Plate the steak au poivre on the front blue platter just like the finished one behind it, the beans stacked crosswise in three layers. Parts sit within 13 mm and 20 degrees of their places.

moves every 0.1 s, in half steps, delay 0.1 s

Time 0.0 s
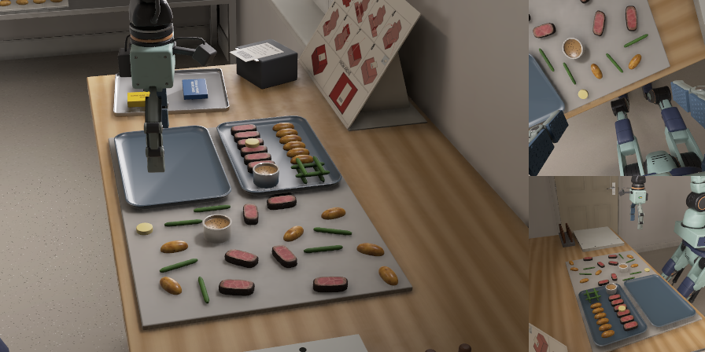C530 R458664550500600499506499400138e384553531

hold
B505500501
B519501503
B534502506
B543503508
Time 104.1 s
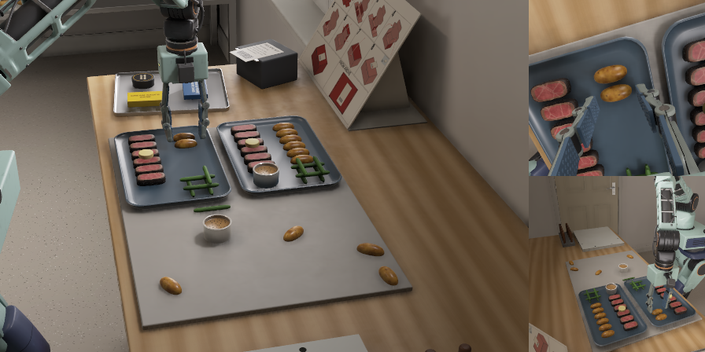C530 R462706656500600500598500521057e438596584

R563470434500512500500
R571486425500512500500
R574498420498512501500
R574500420498512501500
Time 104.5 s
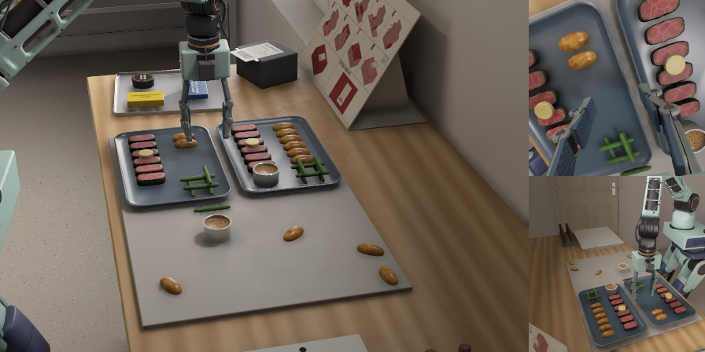C530 R475703642500600500599500513063e442590573

R574500420500514500500
R573500421500514500500
R574500420500514500500
R576500422500512500500
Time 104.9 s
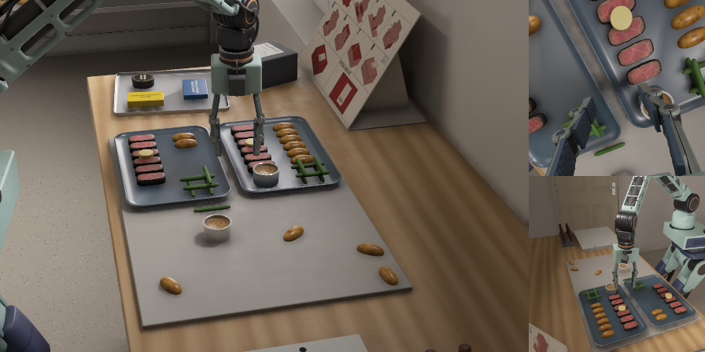C530 R491703625500600500600500503063e448589563

R577500420500512500500
R574500420500514500500
R574500420499514498500
R574500420499512498500
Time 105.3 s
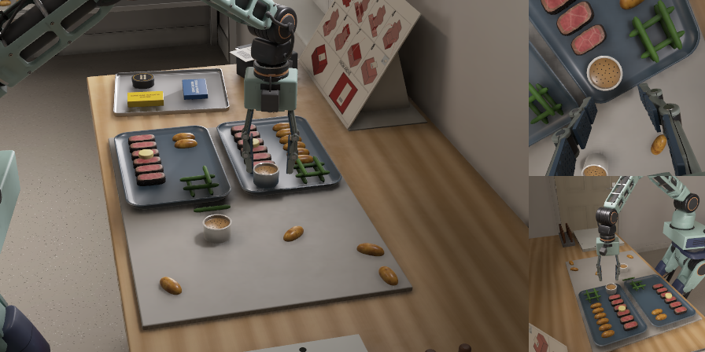C530 R507703607500600500600500493063e452591554

R574502423500512500500
R576500422500514500500
R574500420499514498500
R573500421499512498500
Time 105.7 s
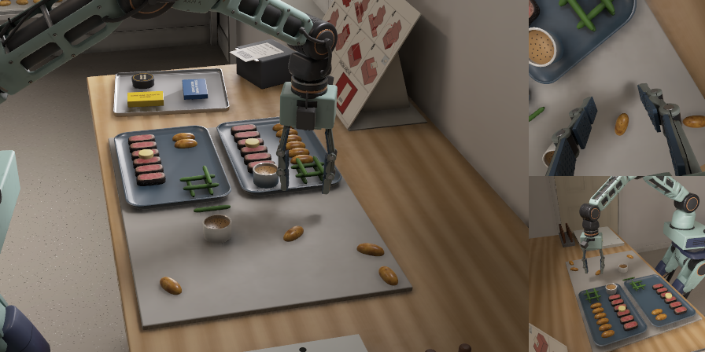C530 R523703590500600500599500483063e458595546

R573502421500512500500
R574502423500512500500
R574506423499512498500
R569514427499512498500
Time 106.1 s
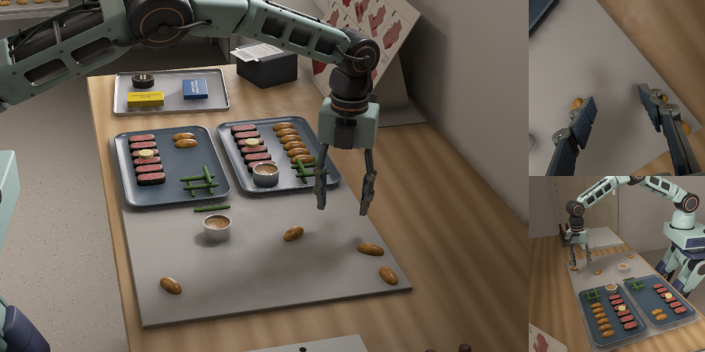C530 R539703573499600500597501474063e463605540

R555530441499512498500
R537540463499510498500
R518528483
hold
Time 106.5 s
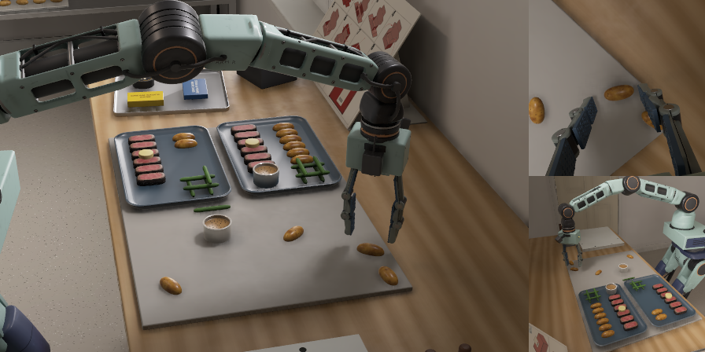C530 R548710564499600500595501467064e468616539

hold
hold
R497514500500502500500
R496526498
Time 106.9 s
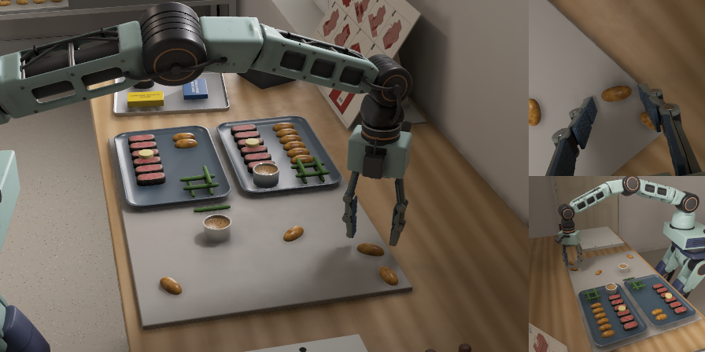C530 R548711564500600500594500467063e467616539

R498530497500502500500
R500522500
R500514500
R500508500
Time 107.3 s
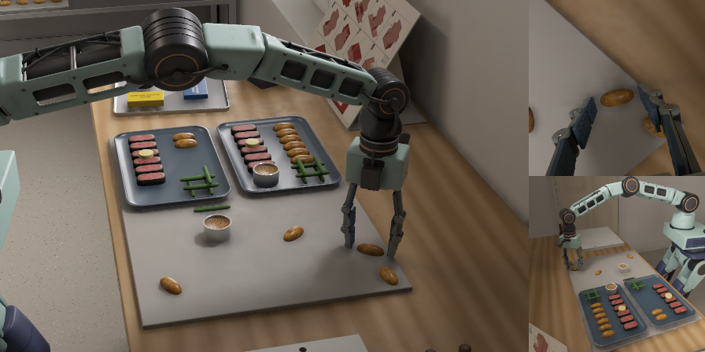C530 R547716563500600500594500466063e468618539

hold
hold
R500500500500500500484
hold
hold
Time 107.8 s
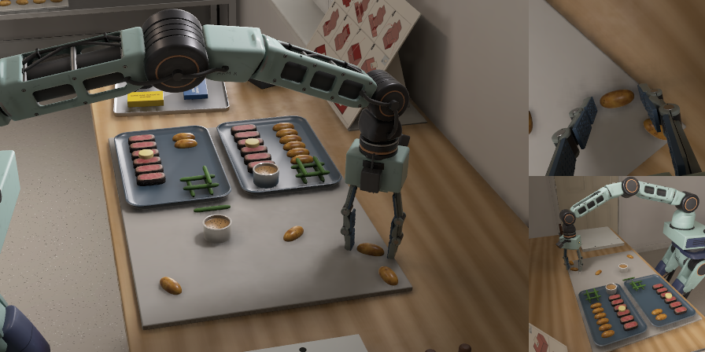C530 R547716563500600500594500466060e468618539

hold
hold
hold
hold
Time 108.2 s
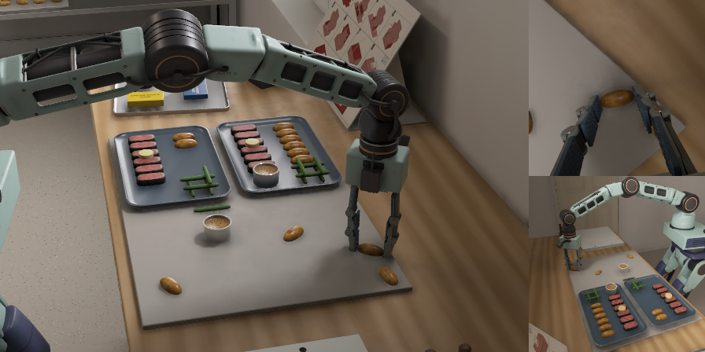C530 R547716563500600500594500466048e468618539

hold
R500476500
R497452505500498500500
R476440524500494500500
R452446549500490500500
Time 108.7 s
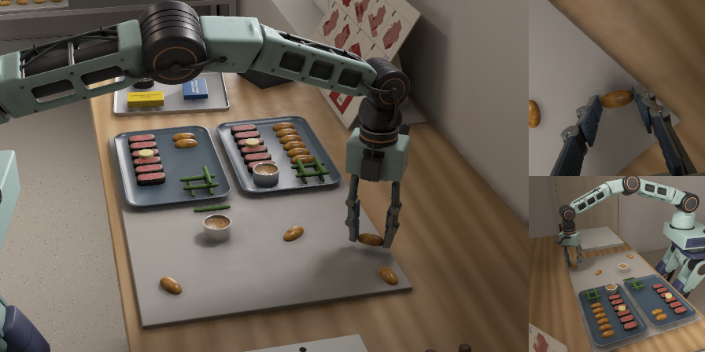C530 R545708565500600500595500468048e466612539

R434462568500486500500
R425482576501486502500e473442514
R418496581501486502500e474452518
R420498579500486500500e474458526
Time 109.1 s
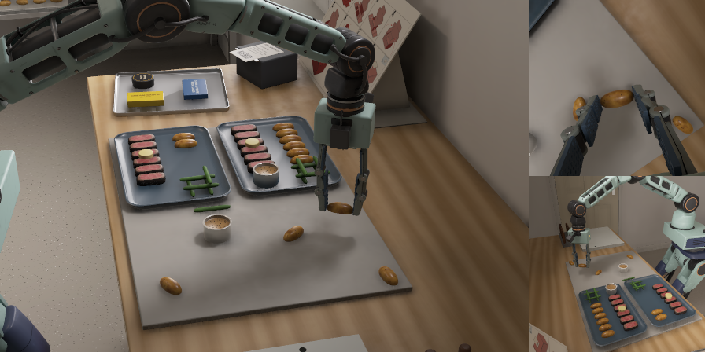C530 R530703581501600500598500478048e460598542

R421498581498486501500
R421500581500486503500
R418502581501484502500
R422500578501486502500
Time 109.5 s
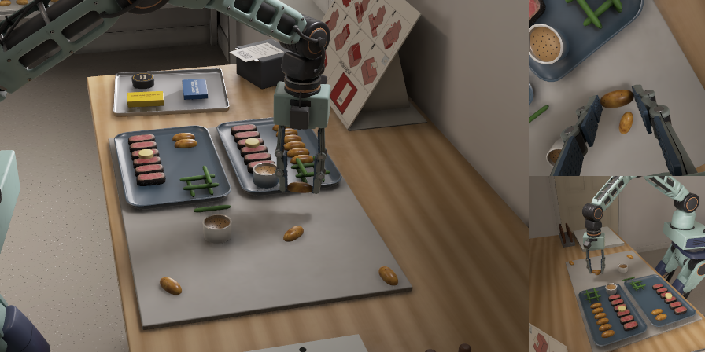C530 R510703601501600500600499491048e454591549

R423498580500486500500
R423500580500486500500
R420500579501486502500
R418500581501486502500
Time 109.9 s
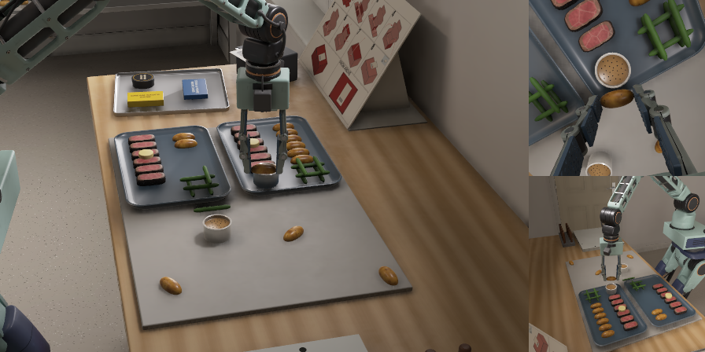C530 R495703616500600500600500500048e448587558

R423500580500486500500
R421500581500486500500
R418500581500484503500
R420500579500484503500
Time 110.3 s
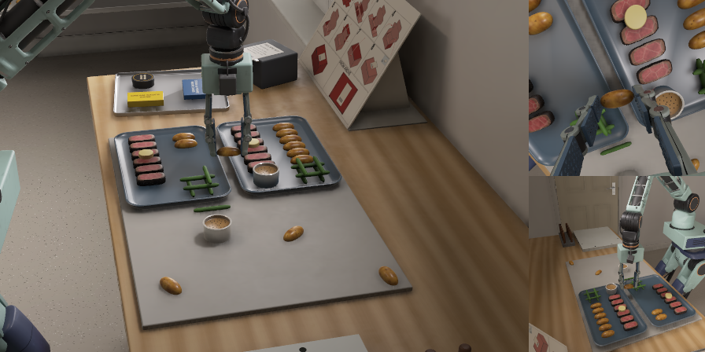C530 R478703634500600500599500511048e443587569

R423504580500486500500
R423510577500486500500
R437524563500488500500
R458532544502490499500
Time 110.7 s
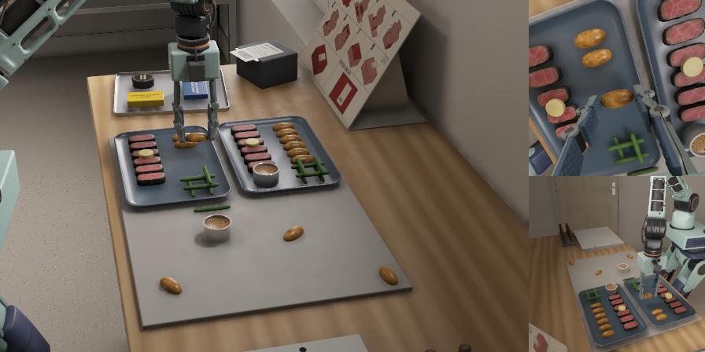C530 R462705650500600499598500521048e438591580

R481524521
R492508506
R499500498501500502500
hold
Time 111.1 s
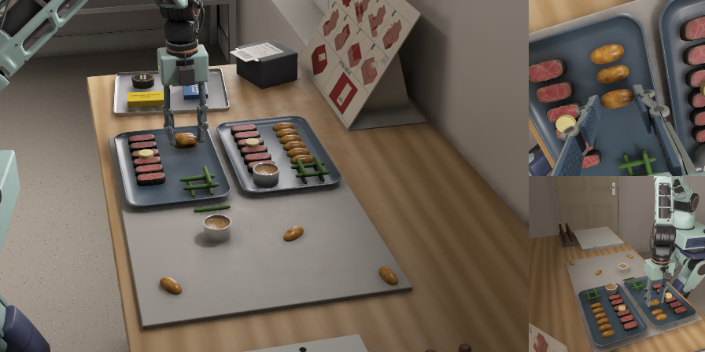C530 R460708653500600500597500523048e437592582

hold
hold
R503512500
R503526500
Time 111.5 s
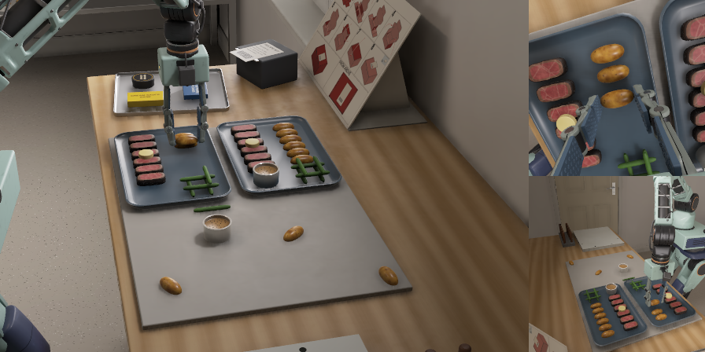C530 R460709653500600500597500523048e438593582

R503528500
R500520500
R499514498
R500508500500500500509
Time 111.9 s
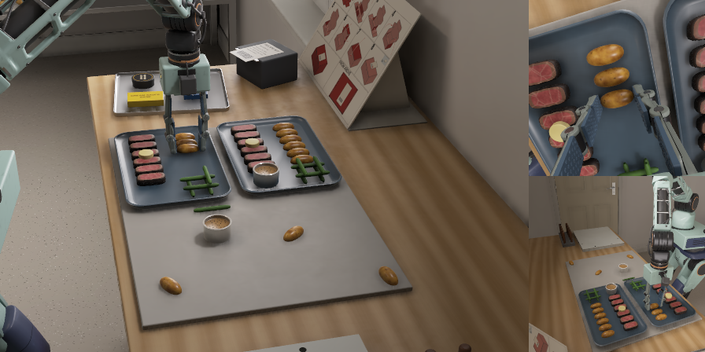C530 R460714653500600500597500523048e439595583

hold
R502500499
hold
R500500500
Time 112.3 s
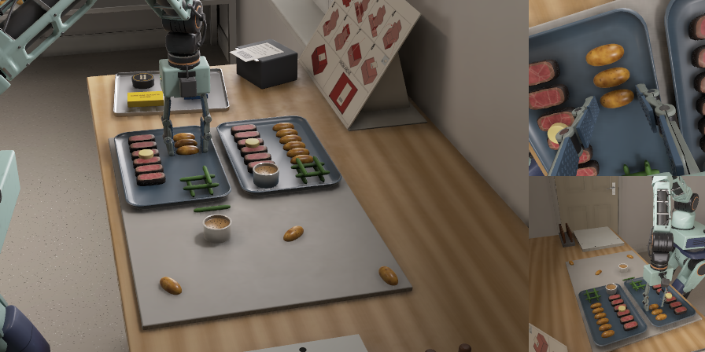C530 R460715652500600500597500523057e439596583

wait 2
R500478500
R505456496500498500500
R520446474500490500500
R537454447500484500507
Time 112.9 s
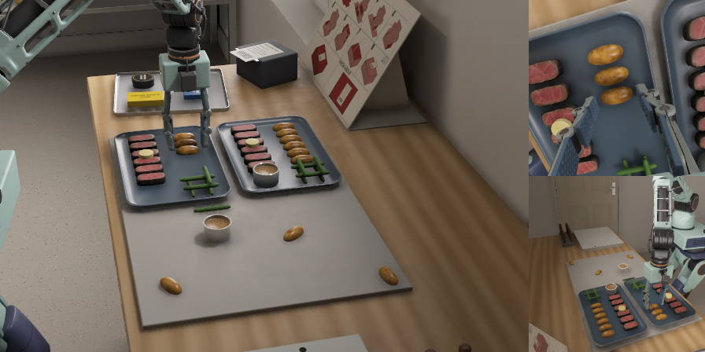C530 R462707650500600500596500526057e438591580

R552470428500482500500e526472436
R559486417500480500500
R561496413500478503500
R561500413498478501500
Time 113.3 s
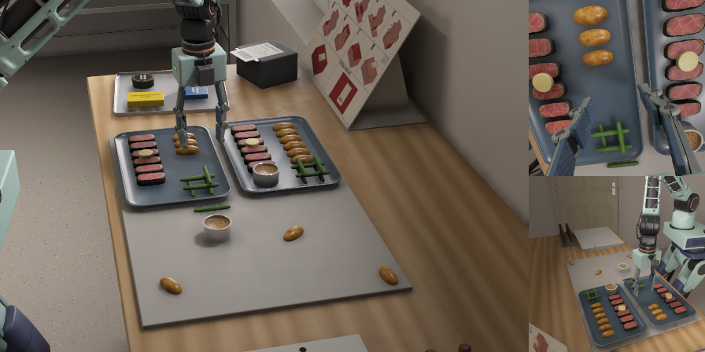C530 R472703636500600500592499539064e444586565

R562500414500480500500
R564500413500480500500
R561500413500480500500
R561500413500480500500
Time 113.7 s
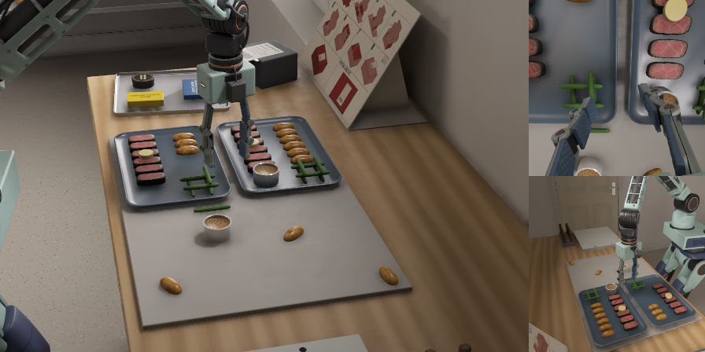C530 R485703617500600501585500553064e449585552

R563500412499480498500
R562502414497480500500
R561502416498480501500
R561502416500480500500
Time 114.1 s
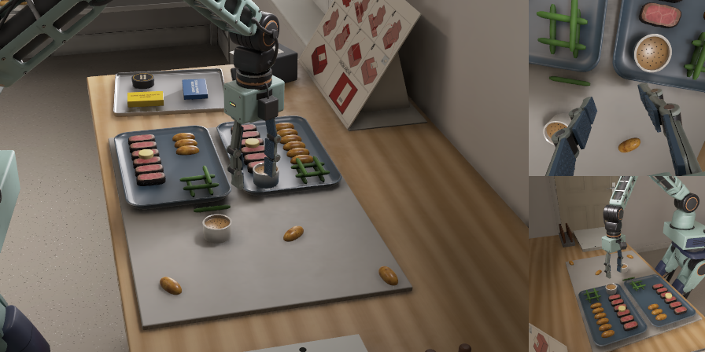C530 R500703596499600500575501567064e453586540

R563506412502480499500
R558514418500480500500
R546528435499482498500
R528538462499486498500
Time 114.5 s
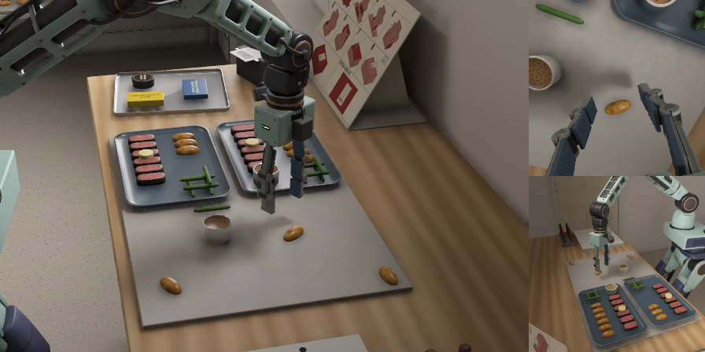C530 R512705580499600501565500576064e456591529

R512526483
R503510495
hold
hold
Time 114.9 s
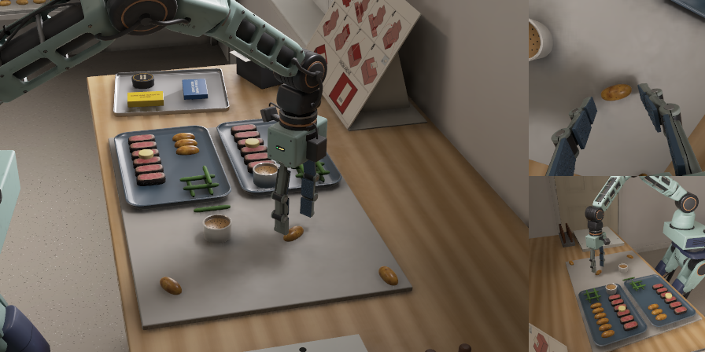C530 R514710576500600500562500579064e458593529

hold
R500512500
R499526498
R497528500
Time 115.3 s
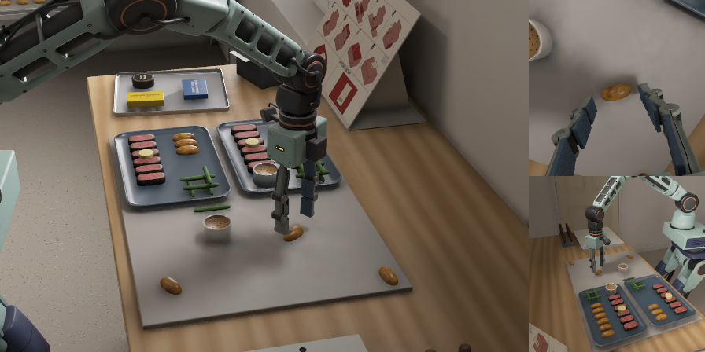C530 R514711576500600500562500579064e459594529

R498522501
R500514500
R500508500
R500504500
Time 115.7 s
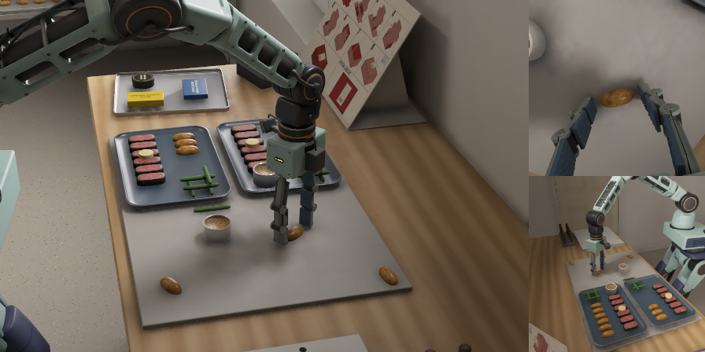C530 R514716576500600500562500579064e460596529

hold
hold
R500500500500500500483
hold
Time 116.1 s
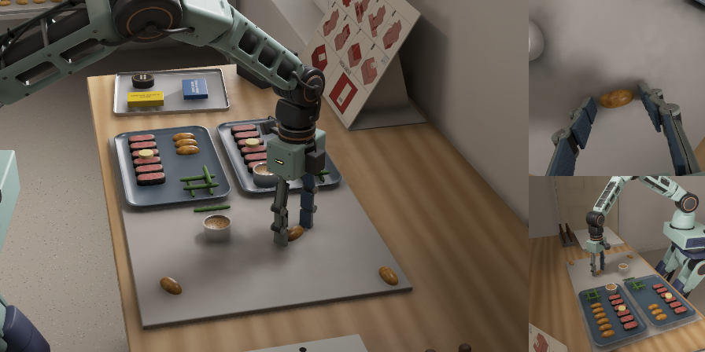C530 R514716576500600500562500579064e460596530

hold
hold
R500500500
hold
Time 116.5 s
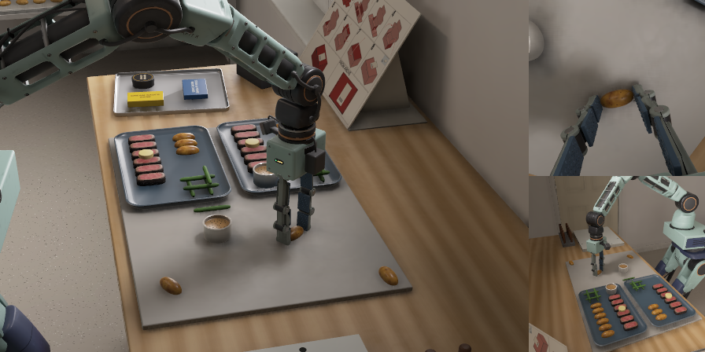C530 R514716576500600500562500579048e460596530

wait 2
R498476501500504500500
R495454507500506500500
R480440529500512500500
R458444554500518500500
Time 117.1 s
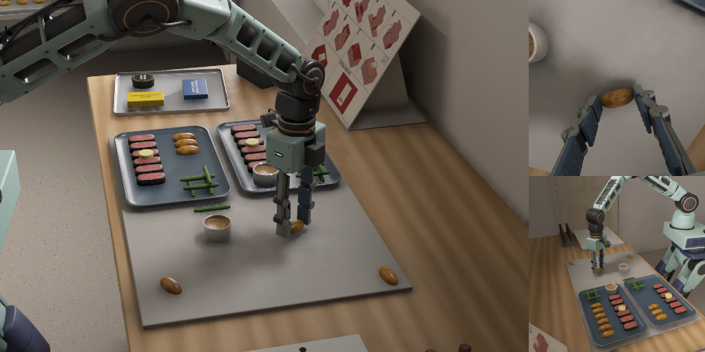C530 R513710577500600500565500576048e456591530

R445462575500520500500
R437482584498522501500
R435496588498524501500e486488552
R432500591500524500500
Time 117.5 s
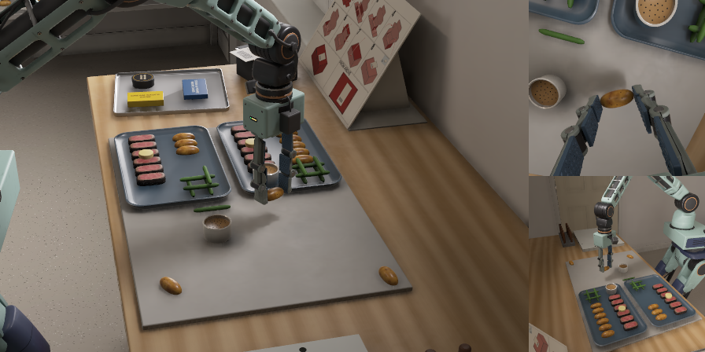C530 R501703593500600500576500565048e452585541

R432500588501522502500
R432500588501522502500
R436500587500522500500
R433500589500522500500
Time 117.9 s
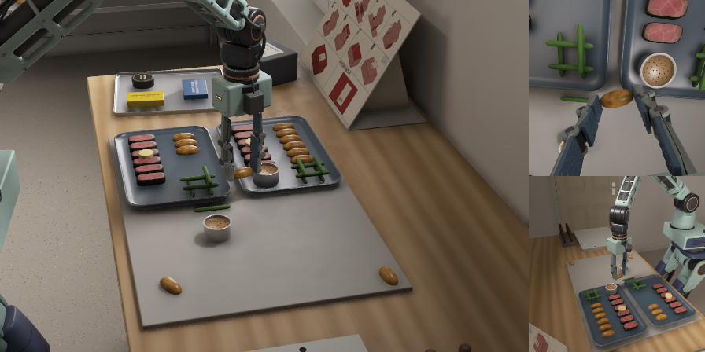C530 R485703615500600500587500550048e447584553

R432500591500522500500
R432500588500522500500
R432504588501522502500
R437510584501522502500
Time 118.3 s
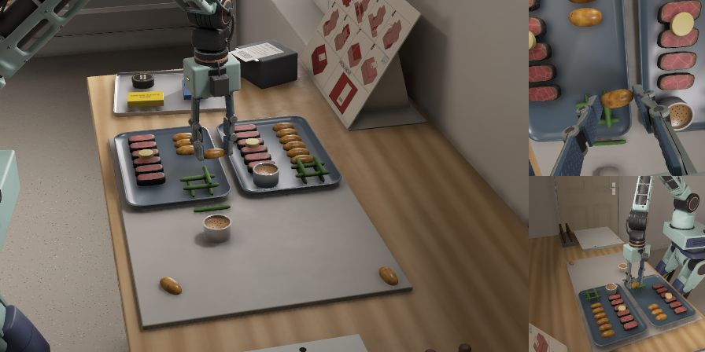C530 R472703632500600499593500536048e442585567

R448524567500518500500
R465532546502514499500
R483522521502508499500
R495508507
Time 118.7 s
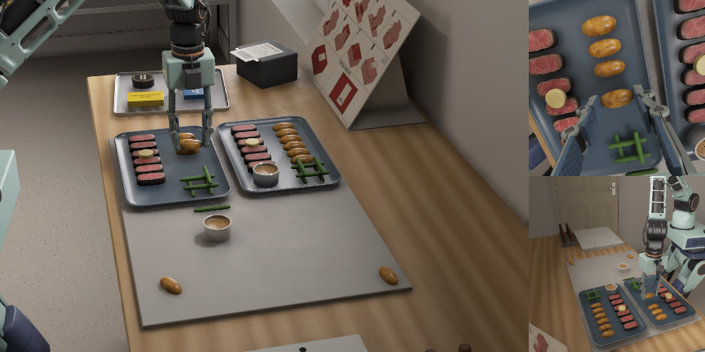C530 R462708645500600500597500524048e439589577

hold
R500500500501500502500
hold
R502502499
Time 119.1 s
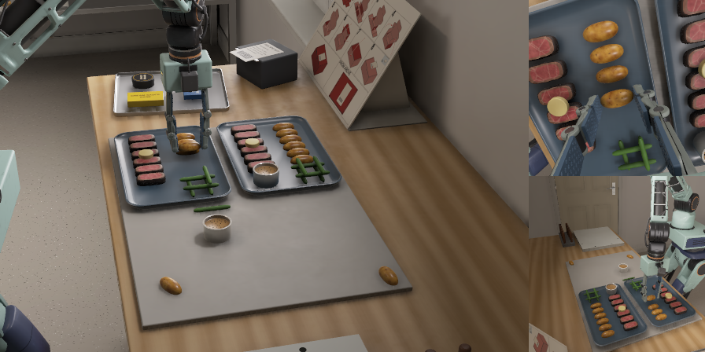C530 R462708645500600500597500524048e439589577

R502512499
R500524497
R499528498
R500522500
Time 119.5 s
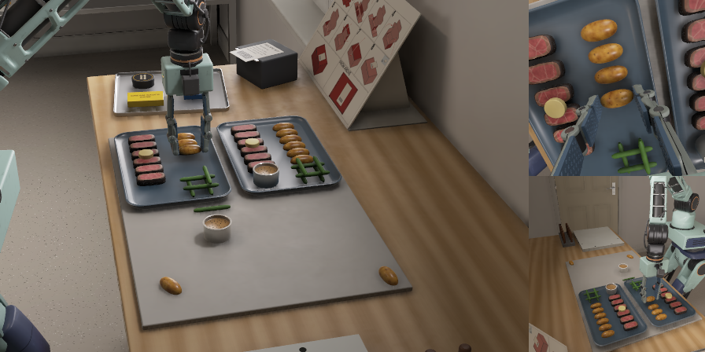C530 R462712645500600500597500524048e440591578

R500514500
R500508500500500500509
R500504500
hold
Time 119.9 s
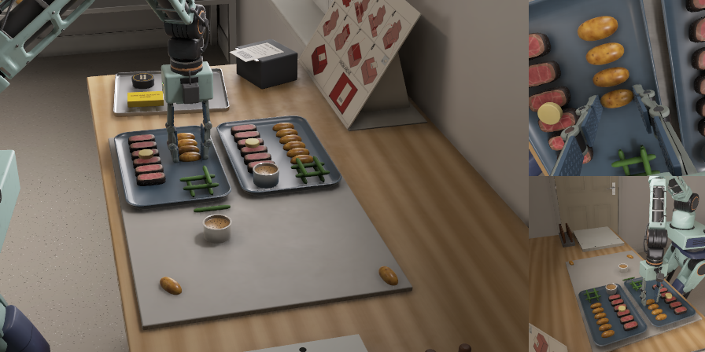C530 R462715645500600500597500524051e441592578

hold
hold
hold
R500476500
R503454495500504500500
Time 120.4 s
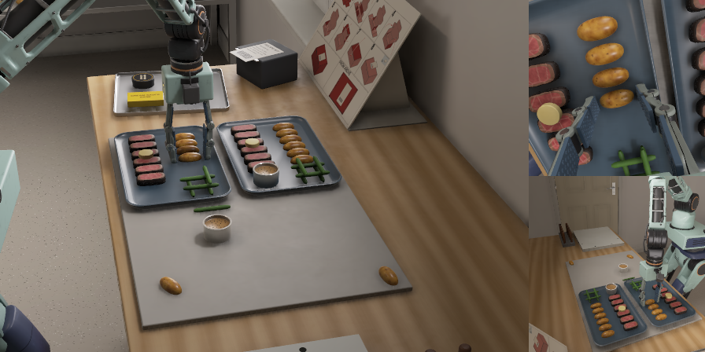C530 R462714645500600500597500524057e440591578

R524446473500514500500
R548452448500524500507
R566470429500530500500
R574488420500532500500
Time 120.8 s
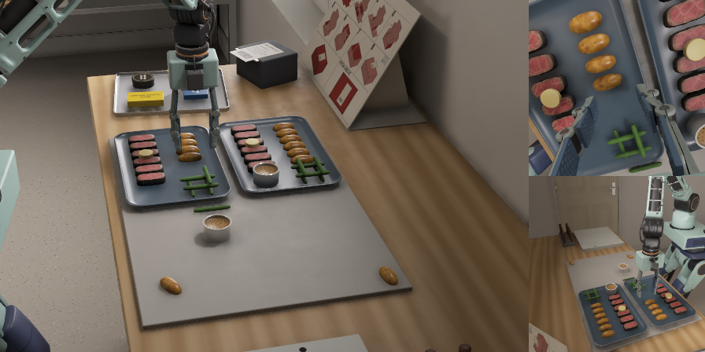C530 R469704637500600500599500511063e440584569

R576498419498532501500
R576500419498532501500
R576500416500534500500
R575500417500532500500
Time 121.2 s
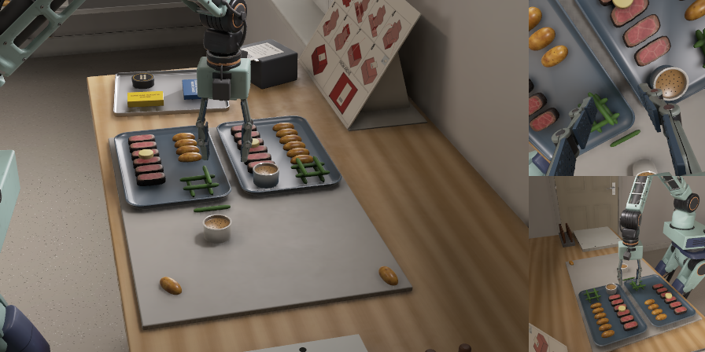C530 R485703619500600500599500487064e444583560

R574500420499530498500
R576502419499532498500
R574500420500532500500
R576500416500532500500
